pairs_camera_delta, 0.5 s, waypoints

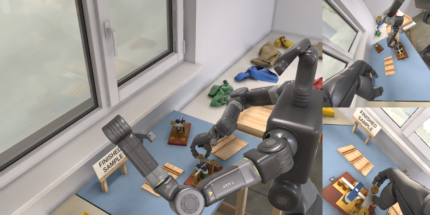R 181 221 1615, 4 84 54, -89 -22 40, 26, tips 6 25 123, 24 67 126, 5 66 125, -10 42 57, -22 41 52. L -85 175 1250, 4 83 55, -25 54 -80, 17, tips 15 -24 124, 15 -69 126, 7 -43 74, -10 -40 66, -21 -40 59. Base. Camera 1167, -4 -84 -54

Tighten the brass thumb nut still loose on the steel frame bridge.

R: position x=+0 y=+0 z=+0 rotation rx=-1.1 ry=-22.3 rz=-14.5 grip=+7 thumb thumb_x=+14 thumb_y=-2 thumb_z=+3 index index_x=+0 index_y=+2 index_z=+0 middle middle_x=+1 middle_y=+4 middle_z=+0 ring ring_x=+0 ring_y=-2 ring_z=+8 little little_x=+1 little_y=-2 little_z=+7 | L: position x=+0 y=+0 z=+0 grip=+1 thumb thumb_x=+0 thumb_y=+0 thumb_z=+0 index index_x=+0 index_y=+0 index_z=+0 middle middle_x=+0 middle_y=+0 middle_z=-1 ring ring_x=+0 ring_y=+0 ring_z=+0 little little_x=+0 little_y=+0 little_z=+0 | base forward=+0 left=+0 turn_left=+0.0
